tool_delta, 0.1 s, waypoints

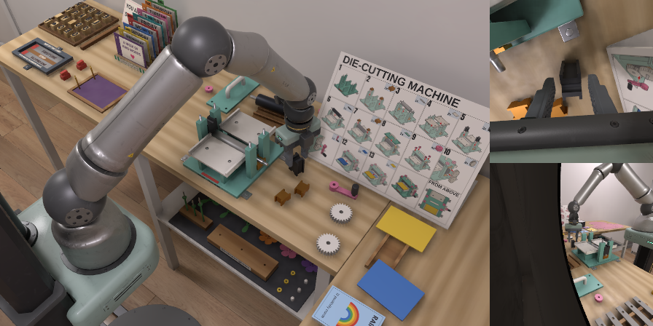R 94 929 852, 0 100 0, 83 0 56, 41. Camera 981, -4 74 67, 100 5 0

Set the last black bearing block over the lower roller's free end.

R500500503500500500500
